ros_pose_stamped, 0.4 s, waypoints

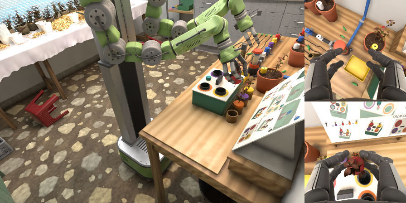R 604 94 212, 57 -7 -82, -10 -99 1, 23, tips 19 -21 145, 18 17 143, -18 30 146, -18 -29 146. L 548 427 252, 49 24 -84, 44 -90 1, 61, tips 19 39 147, 18 -39 147, -18 -39 147, -18 39 147. Base. Camera 803 -691 707, -55 55 -63, 77 63 -11
right_pose: {position: {x: 0.6039, y: 0.0936, z: 0.2123}, orientation: {x: 0.953, y: -0.049, z: 0.299, w: 0.020}}
right_gripper: {position: 0.0225}
right_thumb: {thumb_x: 0.0188, thumb_y: -0.0212, thumb_z: 0.1447}
right_index: {index_x: 0.0184, index_y: 0.0174, index_z: 0.1432}
right_middle: {middle_x: -0.0184, middle_y: 0.0296, middle_z: 0.1464}
right_ring: {ring_x: -0.0184, ring_y: -0.0290, ring_z: 0.1463}
left_pose: {position: {x: 0.5482, y: 0.4270, z: 0.2523}, orientation: {x: -0.934, y: -0.218, z: -0.276, w: 0.062}}
left_gripper: {position: 0.0614}
left_thumb: {thumb_x: 0.0186, thumb_y: 0.0389, thumb_z: 0.1466}
left_index: {index_x: 0.0184, index_y: -0.0385, index_z: 0.1467}
left_middle: {middle_x: -0.0184, middle_y: -0.0386, middle_z: 0.1466}
left_ring: {ring_x: -0.0184, ring_y: 0.0386, ring_z: 0.1466}
base: {forward: 0.0000, left: 0.0000, turn_left: 0.000}

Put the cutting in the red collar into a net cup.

right_pose: {position: {x: 0.5531, y: 0.2137, z: 0.2273}, orientation: {x: 0.939, y: 0.166, z: 0.296, w: -0.052}}
right_gripper: {position: 0.0221}
right_thumb: {thumb_x: 0.0188, thumb_y: -0.0210, thumb_z: 0.1447}
right_index: {index_x: 0.0184, index_y: 0.0175, index_z: 0.1431}
right_middle: {middle_x: -0.0184, middle_y: 0.0162, middle_z: 0.1434}
right_ring: {ring_x: -0.0184, ring_y: -0.0158, ring_z: 0.1434}
left_pose: {position: {x: 0.5482, y: 0.4268, z: 0.2524}, orientation: {x: -0.934, y: -0.218, z: -0.276, w: 0.062}}
left_gripper: {position: 0.0613}
left_thumb: {thumb_x: 0.0186, thumb_y: 0.0382, thumb_z: 0.1466}
left_index: {index_x: 0.0184, index_y: -0.0388, index_z: 0.1467}
left_middle: {middle_x: -0.0184, middle_y: -0.0389, middle_z: 0.1466}
left_ring: {ring_x: -0.0184, ring_y: 0.0395, ring_z: 0.1465}
base: {forward: 0.0001, left: 0.0000, turn_left: 0.000}
